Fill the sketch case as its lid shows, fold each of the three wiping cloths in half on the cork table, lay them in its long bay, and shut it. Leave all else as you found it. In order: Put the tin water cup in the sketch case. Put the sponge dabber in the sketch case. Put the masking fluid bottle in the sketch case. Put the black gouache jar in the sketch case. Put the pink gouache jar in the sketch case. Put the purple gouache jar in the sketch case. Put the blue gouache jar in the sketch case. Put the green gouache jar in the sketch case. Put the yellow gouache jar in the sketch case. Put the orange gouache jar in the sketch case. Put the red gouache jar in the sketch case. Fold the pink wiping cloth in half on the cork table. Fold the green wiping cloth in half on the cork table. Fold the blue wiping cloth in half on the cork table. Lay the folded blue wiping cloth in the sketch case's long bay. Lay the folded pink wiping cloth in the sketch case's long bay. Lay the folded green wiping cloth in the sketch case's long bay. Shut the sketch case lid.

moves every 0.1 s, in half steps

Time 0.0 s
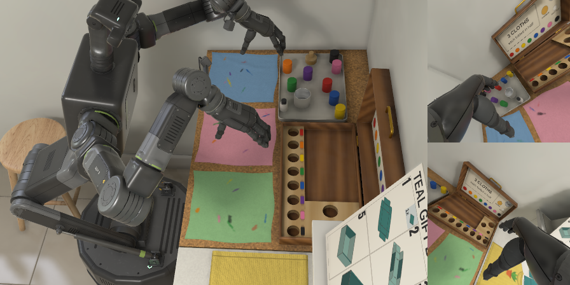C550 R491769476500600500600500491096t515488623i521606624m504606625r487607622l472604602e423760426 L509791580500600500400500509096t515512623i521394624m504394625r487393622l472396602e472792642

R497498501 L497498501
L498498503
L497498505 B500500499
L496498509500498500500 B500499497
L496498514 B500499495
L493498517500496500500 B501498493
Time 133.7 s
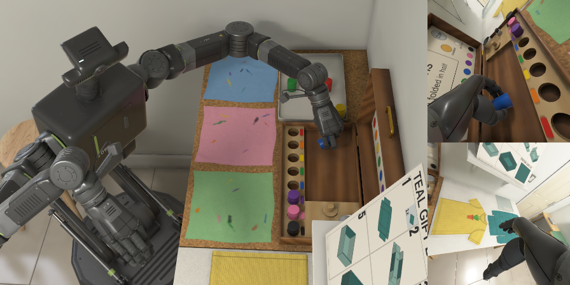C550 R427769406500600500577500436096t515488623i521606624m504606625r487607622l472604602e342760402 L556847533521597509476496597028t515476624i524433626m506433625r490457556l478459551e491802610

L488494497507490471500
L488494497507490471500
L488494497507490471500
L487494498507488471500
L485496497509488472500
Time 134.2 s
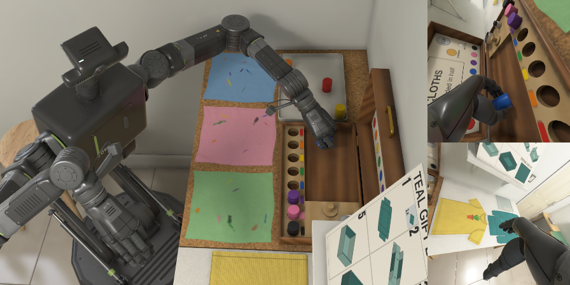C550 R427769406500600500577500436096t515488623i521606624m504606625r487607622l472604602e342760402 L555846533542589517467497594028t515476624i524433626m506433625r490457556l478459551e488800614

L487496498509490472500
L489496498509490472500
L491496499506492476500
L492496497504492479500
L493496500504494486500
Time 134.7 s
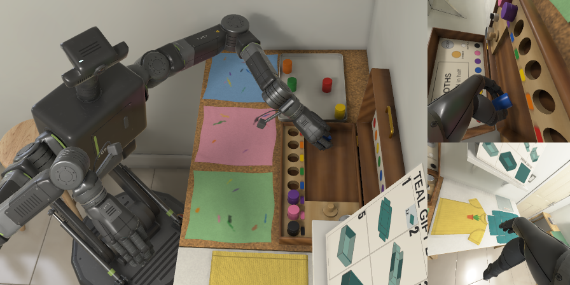C550 R427769406500600500577500436096t515488623i521606624m504606625r487607622l472604602e342760402 L553845533558577526460500591028t515476624i524433626m506433625r490457556l478459551e487801615

L494496498502496489500
L496496499502498494500
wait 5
L499498502
hold
hold
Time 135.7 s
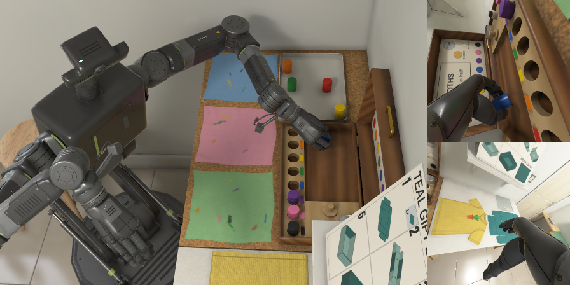C550 R427769406500600500577500436096t515488623i521606624m504606625r487607622l472604602e342760402 L553845533561574528458501591028t515476624i524433626m506433625r490457556l478459551e487801615

hold
L497498501502500497500
L497500501505500492500
L496502499507500486500
L494502498509500482500
L494502498509500479500
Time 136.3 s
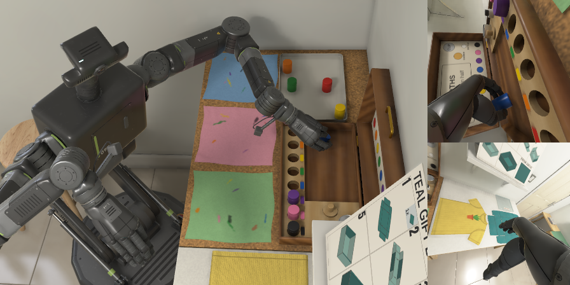C550 R427769406500600500577500436096t515488623i521606624m504606625r487607622l472604602e342760402 L553846533566568531458500591028t515476624i524433626m506433625r490457556l478459551e487803614

L494504498509500479500
L493504500511500479500
L496504499511500479500
L496504499510500480500
L496504499508500484500
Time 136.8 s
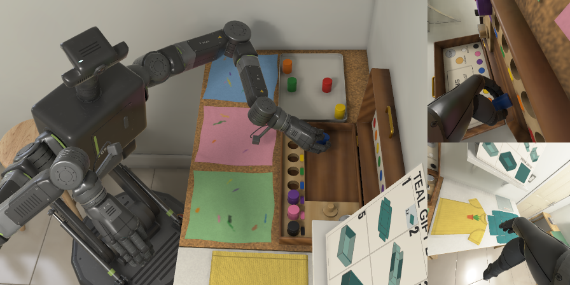C550 R427769406500600500577500436096t515488623i521606624m504606625r487607622l472604602e342760402 L552847533577553536458500591028t515476624i524433626m506433625r490457556l478459551e487806613

L496502499506500487500
L496500499504500491500
L497498501
hold
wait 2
L499500502
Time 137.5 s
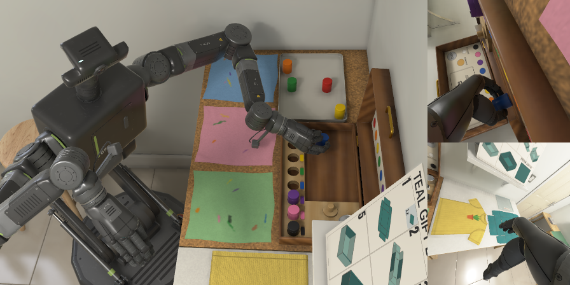C550 R427769406500600500577500436096t515488623i521606624m504606625r487607622l472604602e342760402 L552847533580547537458500591028t515476624i524433626m506433625r490457556l478459551e487808612

L499502502
L499504502
L498504499
L498504499
L497504501
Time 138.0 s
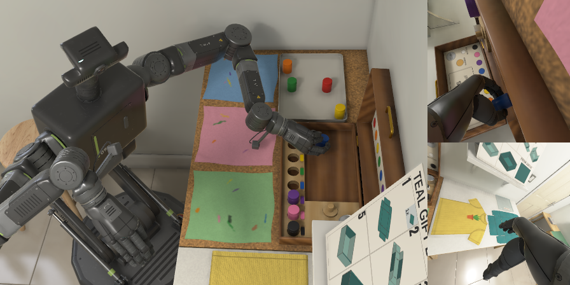C550 R427769406500600500577500436096t515488623i521606624m504606625r487607622l472604602e342760402 L552849533580547537458500591028t515476624i524433626m506433625r490457556l478459551e487808612

L497504501
L497504501
L497504501
L499504502
L499504502
